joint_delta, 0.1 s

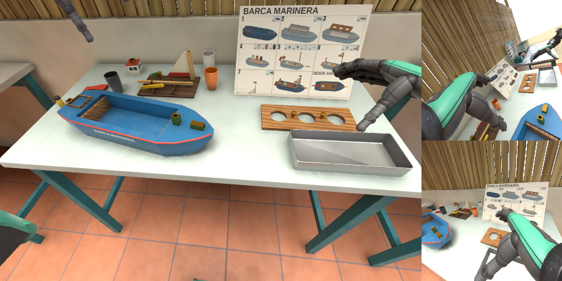R joints 43 46 -21 105 86 -58 23, 553 -123 205, -6 73 -68, 94 26 20, 96, tips 15 -30 113, 21 123 113, 4 124 114, -13 124 110, -29 120 89. L joints 61 73 -20 77 126 -76 -36, 532 400 341, 21 -51 -83, -69 53 -50, 96, tips 15 12 123, 21 -106 124, 4 -106 125, -13 -107 122, -28 -104 102. Torso joints 219. Base. Head 18 40. Camera 147 27 466, 62 24 -75, 31 -95 -5

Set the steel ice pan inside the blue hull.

R520515456505425481520500t500500501i500501500m500501500r500500500l500499500 L501500500499500500500500t500500500i500500500m500500500r500500500l500500500
